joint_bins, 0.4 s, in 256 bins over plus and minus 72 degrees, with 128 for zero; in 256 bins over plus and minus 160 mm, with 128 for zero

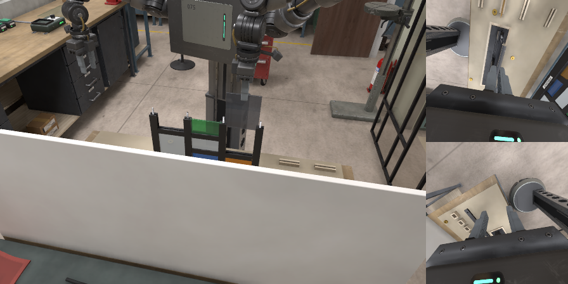R joints 130 57 -124 128 -78 17 67, 409 -380 1186, 1 0 -100, -100 1 -1, 41. L joints 135 41 -121 132 -69 25 101, 406 277 1231, 0 0 -100, 97 25 0, 6. Torso joints 885. Base. Camera 1230 564 1722, -71 -34 -62, -44 90 1

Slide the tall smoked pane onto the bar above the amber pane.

128 128 128 128 128 128 128 95 112 128 125 130 132 109 130 0 128 128 128 128
